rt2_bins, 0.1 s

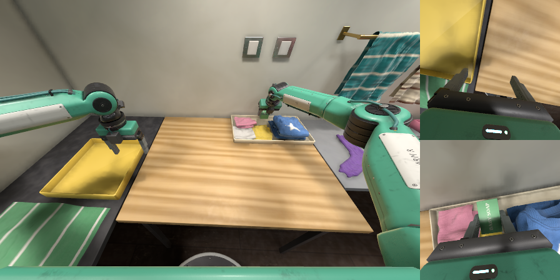R 880 -330 859, 46 -2 -89, -4 -100 0, 45. L 495 298 944, 1 -1 -100, 3 -100 1, 100. Base. Head 0 43. Camera 139 1 1333, 73 0 -69, 0 -100 0

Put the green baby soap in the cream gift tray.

0 128 128 124 128 128 128 157 128 128 128 128 128 128 23 128 128 128 128 128
